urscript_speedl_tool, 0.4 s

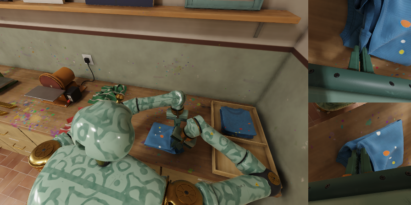R 98 677 395, -36 93 11, -85 -38 38, 7. L 128 674 515, 9 99 -7, -95 11 30, 5. Base. Camera 738, -1 68 73, 100 1 0

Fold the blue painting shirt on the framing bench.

speedl(in_tool([-0.001, -0.013, 0.011, 0.00, 0.00, 0.00]), a=5) # right
rq_move(237) # right
speedl(in_tool([0.000, -0.003, 0.015, 0.03, 0.00, 0.00]), a=5) # left
rq_move(250) # left
set_base([0.000, 0.000, 0.000])
